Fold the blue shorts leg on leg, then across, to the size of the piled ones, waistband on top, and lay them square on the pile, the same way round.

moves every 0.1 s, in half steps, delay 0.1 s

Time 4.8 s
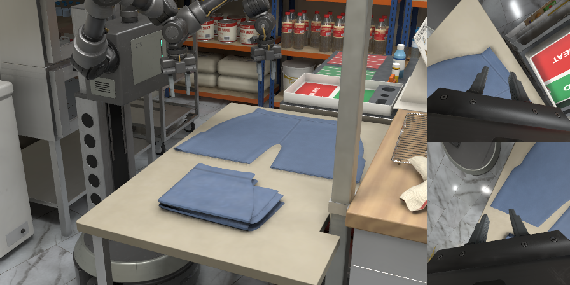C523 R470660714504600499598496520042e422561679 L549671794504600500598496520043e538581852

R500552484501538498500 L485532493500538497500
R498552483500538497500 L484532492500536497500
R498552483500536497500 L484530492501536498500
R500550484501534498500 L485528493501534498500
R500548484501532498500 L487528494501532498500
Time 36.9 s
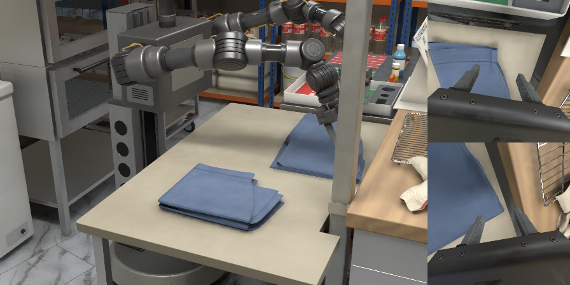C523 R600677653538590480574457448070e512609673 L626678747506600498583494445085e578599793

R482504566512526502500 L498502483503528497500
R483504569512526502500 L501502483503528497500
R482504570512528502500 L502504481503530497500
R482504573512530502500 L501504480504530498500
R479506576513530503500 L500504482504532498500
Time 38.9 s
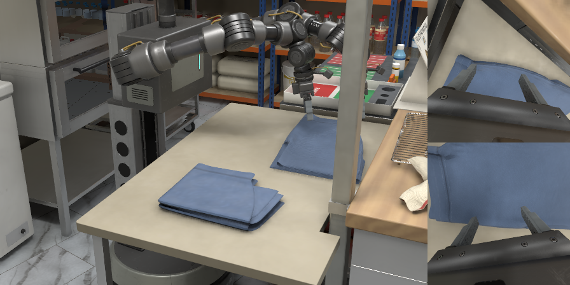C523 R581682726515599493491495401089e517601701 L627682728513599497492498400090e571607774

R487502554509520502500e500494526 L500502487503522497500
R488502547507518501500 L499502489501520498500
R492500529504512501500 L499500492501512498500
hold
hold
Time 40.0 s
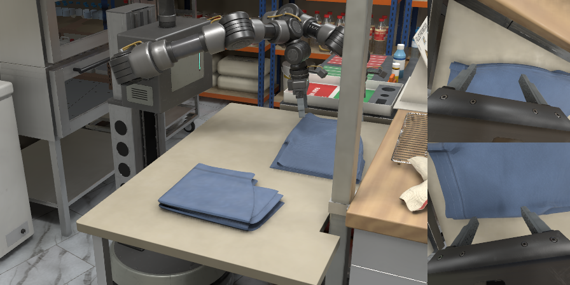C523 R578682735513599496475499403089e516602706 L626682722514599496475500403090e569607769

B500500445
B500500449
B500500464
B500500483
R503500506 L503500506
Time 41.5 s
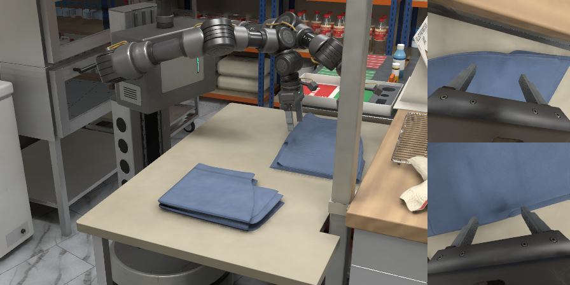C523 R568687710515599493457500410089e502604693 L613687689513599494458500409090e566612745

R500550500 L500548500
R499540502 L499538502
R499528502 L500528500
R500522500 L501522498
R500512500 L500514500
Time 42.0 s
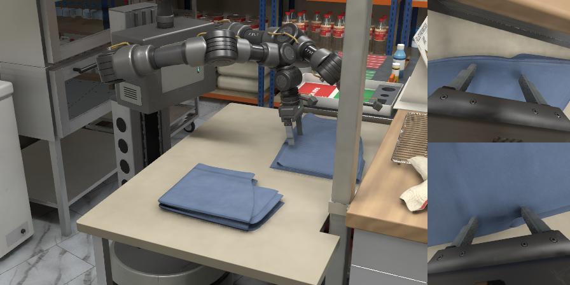C523 R569699710516598493457500410089e504612691 L614699688513599494458500409090e567621743

R500508500 L498506499
L500502500
hold
hold
hold
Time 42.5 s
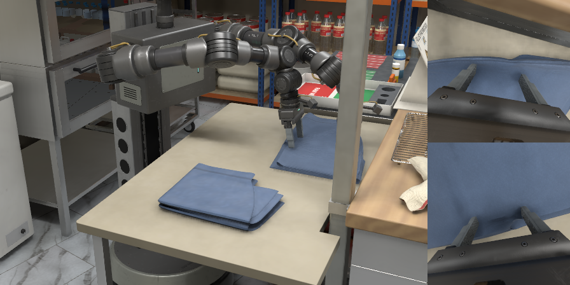C523 R569700710516598492457500410089e504613692 L614700688513599494458500409090e567621743

R497502501
hold
hold
hold
R500504500 L500504500
R500508500 L500506500
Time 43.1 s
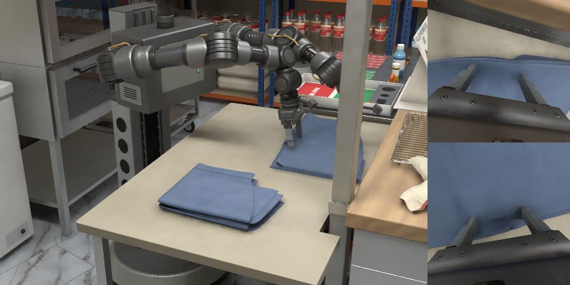C523 R569700710516598492457500410089e504613691 L614700688513599494458500409090e567621743

L500506500
L500504500
hold
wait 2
R501506498500500500490 L500504500500500500490
L500504500500500500490
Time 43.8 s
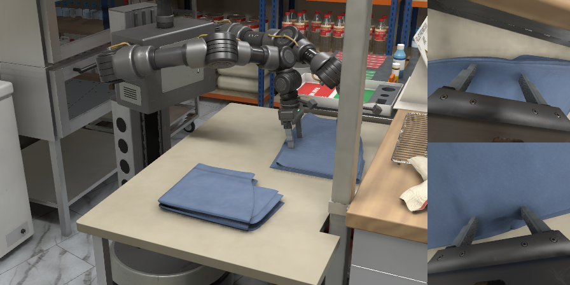C523 R569701710516598492457499410089e504613692 L614701688513599494458500409090e567622743

L500504500500500500490
R500506500503500499500 L501504498500500500493
hold
hold
R501502498500500500497
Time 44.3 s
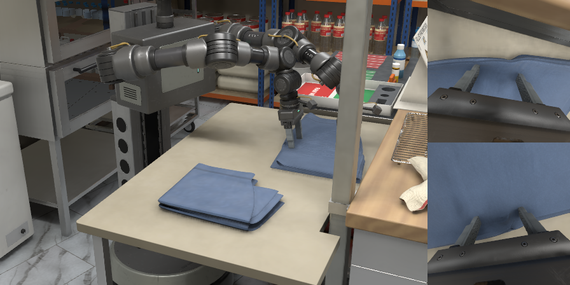C523 R569701710516598492457500410079e504614691 L614701688513599494458500409077e567622743

R501502498500500500500
hold
hold
hold
R500502500500500500490 L501504498500502500490
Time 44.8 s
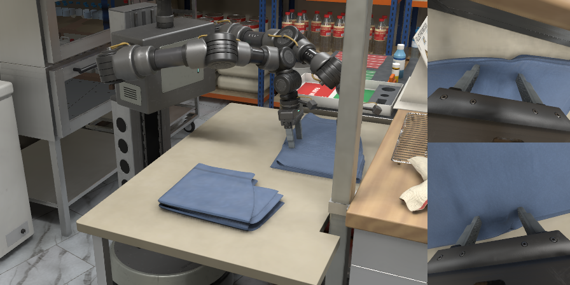C523 R569701710516598492457500410077e504614691 L614701688513599494458500409077e567622743

hold
R500502500500500500497
L500504500500500500496
hold
hold
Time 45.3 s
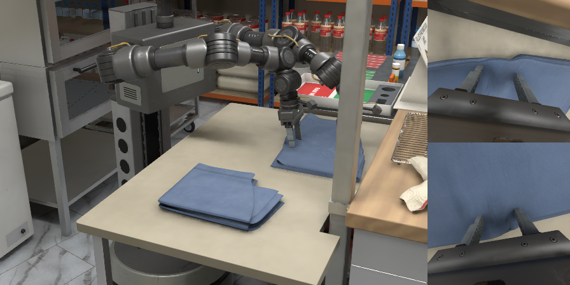C523 R569701710516598492457500410064e504614691 L614701688513599494457500410066e567622743

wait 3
R500502500502500501490 L500504500500500500490
L500504500500500500490
R501502498500500500500 L500504500500500500490
L501504498500500500494
R500504500500500500497
hold
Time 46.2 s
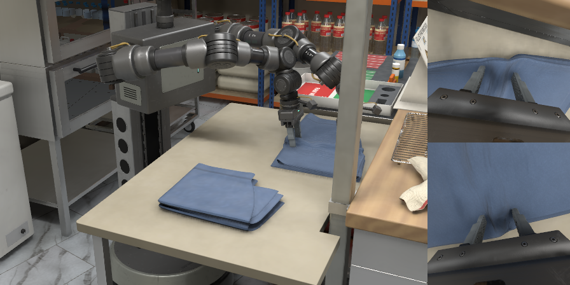C523 R569701710516598492457500410055e504614691 L614701688513599494457500410056e567622744

hold
hold
hold
R500502500500500500490 L500504500500500500490
L500504500500500500490
R500504500500500500497 L502504501500500500497
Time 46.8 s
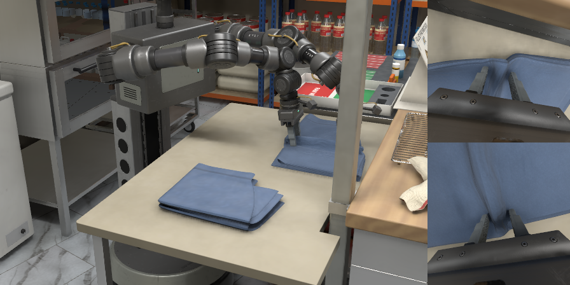C523 R569701710516598492457500410043e504614691 L614701688513599494457500410044e567622744

hold
L501504498
hold
hold
R501504498500500500490 L500504500500500500490
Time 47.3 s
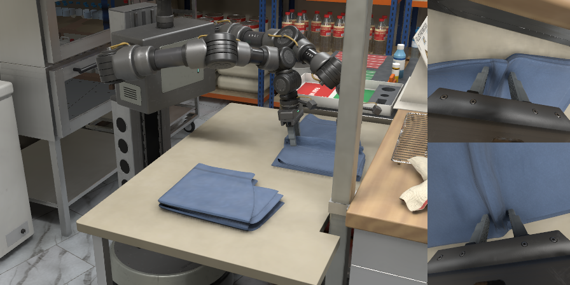C523 R569701710516598492457500410040e504614691 L614701688513599494457500410042e567622743

L501504498500500500490
L503504499500500500497
hold
hold
hold
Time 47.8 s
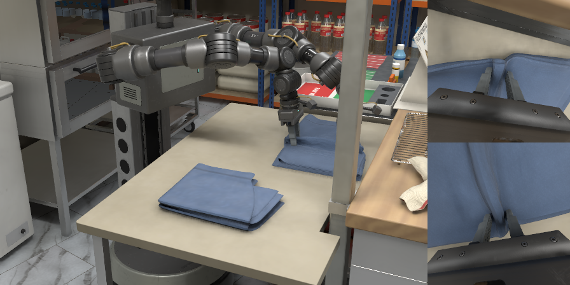C523 R569701710516598492457500410031e504614691 L614701688513599494457500410030e567622743

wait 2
R500504500499500502490 L500504500500498500490
hold
L501504498500500500500
hold
R499504497500500500497
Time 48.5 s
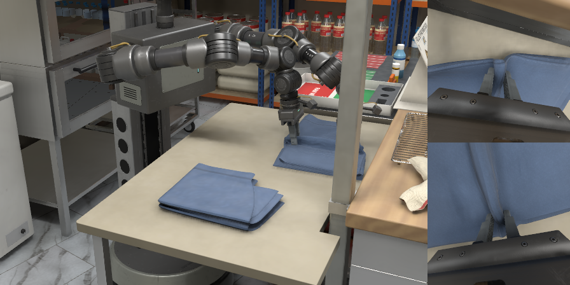C523 R569701710516598492457500410023e504614692 L614701688513599494457500410021e567622743

hold
hold
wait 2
R499504497500500500490 L500504500500500500490
R499504497500500500490 L500504500500500500490
R500504500501500503493 L501504498500500500490
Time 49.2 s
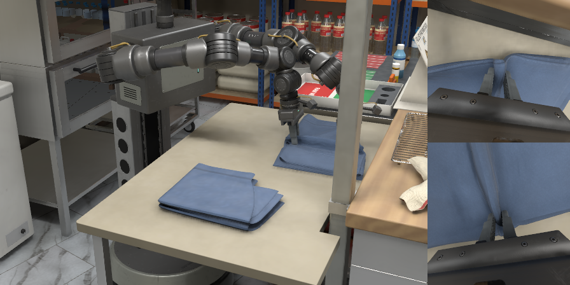C523 R569701710516598492457500410013e504614691 L614701688513599494457500410021e567622744

R500504500501500503493
R499504497500500500495 L501504498500500500493
R499504497500500500495 L501504498500500500493
R498504499500500500495 L501506498500500500495
L503506499500500500495
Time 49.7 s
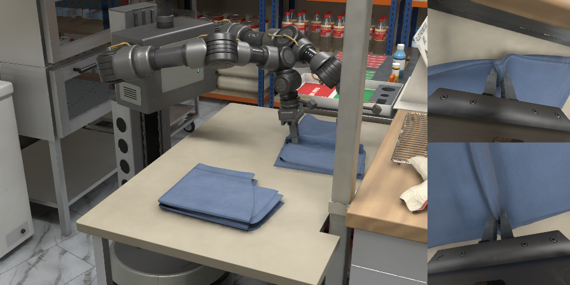C523 R569701710516598493457500410008e504614691 L614701688513599494457500410010e567622743

L503506499500500500495
hold
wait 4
R498496499 L501498498
R498486499 L500486500
R498478499 L500478500
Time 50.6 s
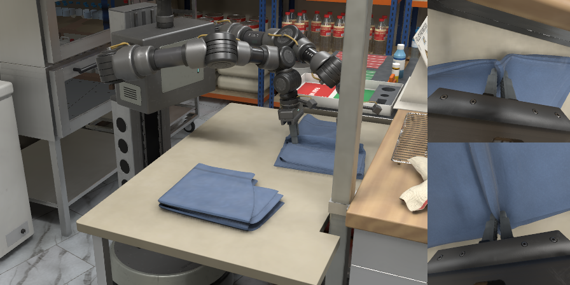C523 R569699710516598493457500410007e504613691 L614699688513599494457500410007e567620744

R498472499 L500474500
R496468500 L498468499
R494466499 L496464500
R494462499 L494460499
R494458499 L494458499
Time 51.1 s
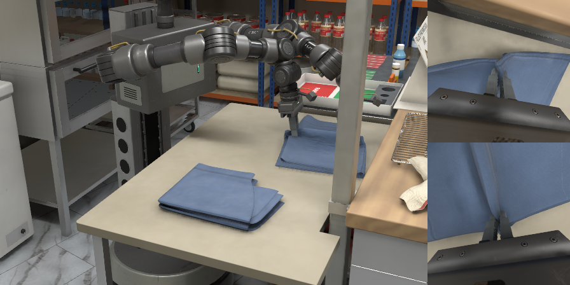C523 R568693709516598493457500410007e503609690 L613693688513599494457500410007e566616744

R491454500 L494454499
R488452501 L491450500
R487448500 L487446500
R487446500 L487444500
R485444499 L485444499
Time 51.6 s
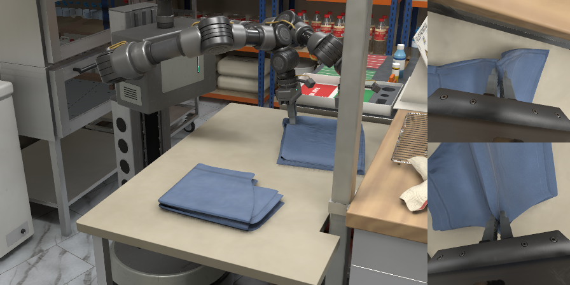C523 R566681709516598493457500410007e500601690 L611681688513599494457500409007e565609745

R482442500e480450503 L484444501
R480440499e476440508 L482440500
R478440500 L479440501
R475438501 L475438501
R473438500e471452499 L474438498
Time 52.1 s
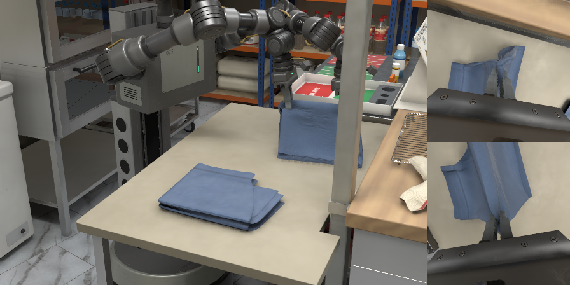C523 R561666709516598492457500410007e495589690 L607666688513599494457500409007e561600745

R471440499e467446503 L471440499
R470440498e465448502 L470440498
R467442499 L467440499e474454507
R465442498 L465442498
R464444500e462456499 L464446500
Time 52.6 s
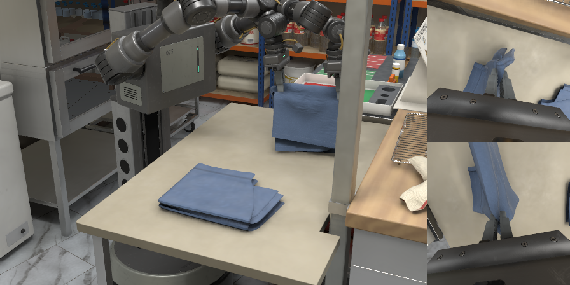C523 R554651709516598492457500410007e487577689 L599651687513599494457500410007e555590745

R464448500e459454506 L464448500
R464450500e460458504 L466452500e473462509
R464452500 L466452500e472462510
R466456500 L466456500e476468508
R468462501 L470462498e476478503
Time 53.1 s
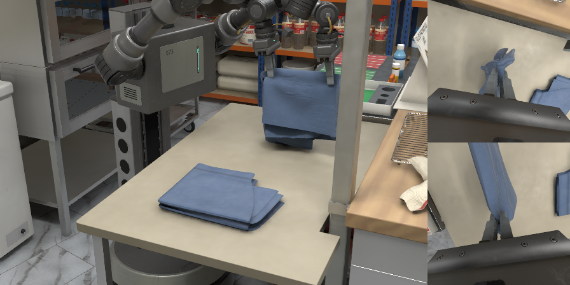C523 R546639708516598493457500410007e477566688 L590639687513599494457500410007e548580747

R479476501 L480476499
hold
R500500500501500503500
hold
R500500500
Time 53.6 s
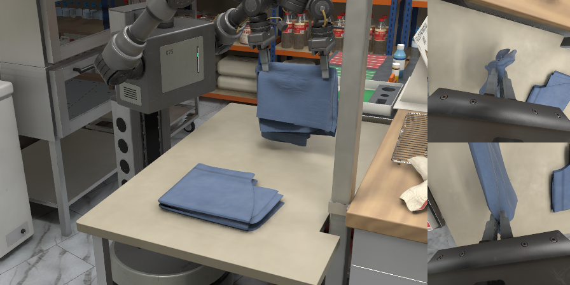C523 R542635708515599493457500410007e473563688 L587635687513599494457500409007e544577748

hold
hold
hold
R497498501 L500498500
hold
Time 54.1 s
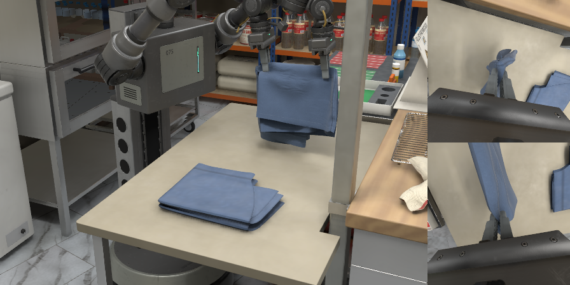C523 R542635708515599493457500410007e473563688 L587635687513599494457500410007e544577748

hold
hold
hold
hold
hold
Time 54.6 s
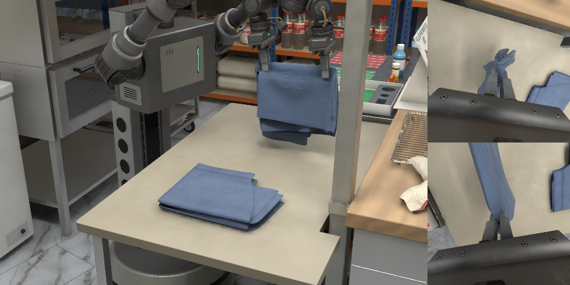C523 R542635708515599493457500410007e473563688 L587635687513599494457500410007e544577748

hold
hold
hold
hold
hold
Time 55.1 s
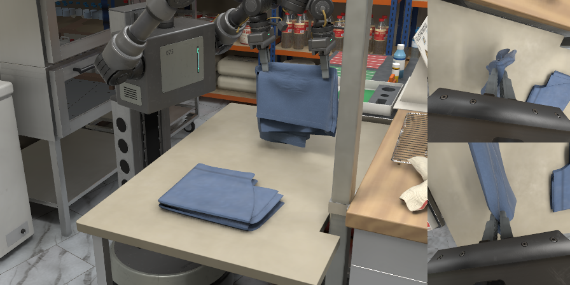C523 R542635708515599493457500410007e473563688 L587635687513599494457500410007e544577748

hold
hold
hold
hold
hold
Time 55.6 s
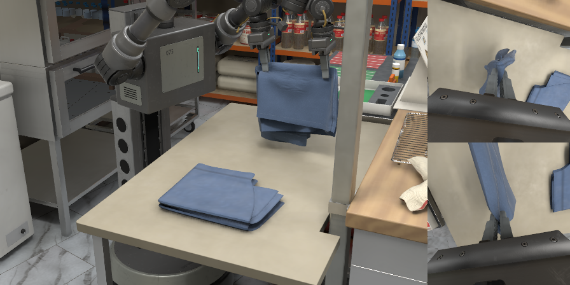C523 R542635708515599493457500410007e473563688 L587635687513599494457500409007e544577748

hold
hold
hold
hold
hold
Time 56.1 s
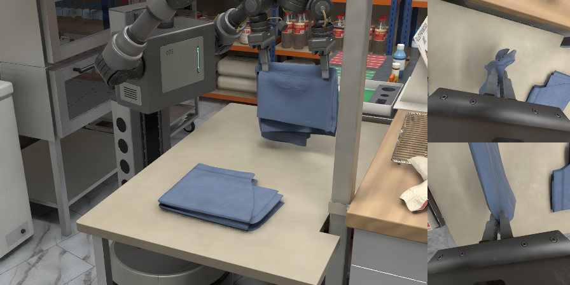C523 R542635708515599493457500410007e473563688 L587635687513599494457500410007e544577748

hold
hold
hold
hold
hold
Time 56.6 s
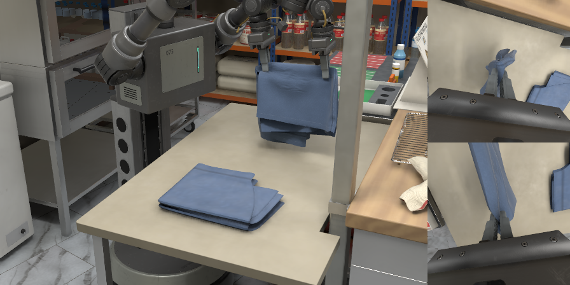C523 R542635708515599493457500410007e473563688 L587635687513599494457500410007e544577748

hold
hold
hold
hold
hold
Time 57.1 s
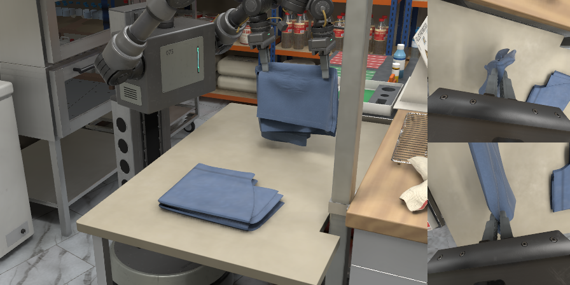C523 R542635708515599493457500410007e473563688 L587635687513599494457500410007e544577748

hold
hold
hold
hold
hold
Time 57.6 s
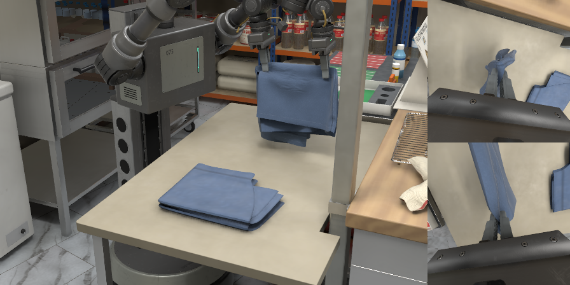C523 R542635708515599493457500410007e473563688 L587635687513599494457500410007e544577748

hold
hold
hold
Re492490507
Re484480519
R499498502e480474526
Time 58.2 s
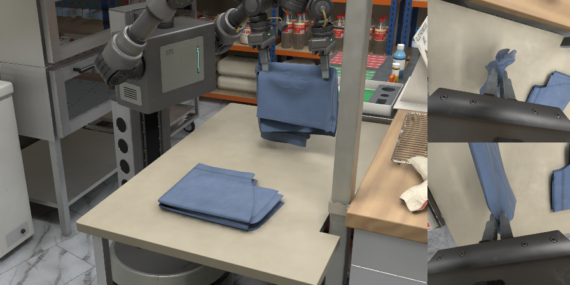C523 R542635708515599493457500410007e473562688 L587635687513599494457500410007e544577748

Re479474527
R496496512 L497496510
R493494523500498500500 L496494525e517472538
R492492537 L495492540500498500500e525460556
R490490545500498500500 L495488549
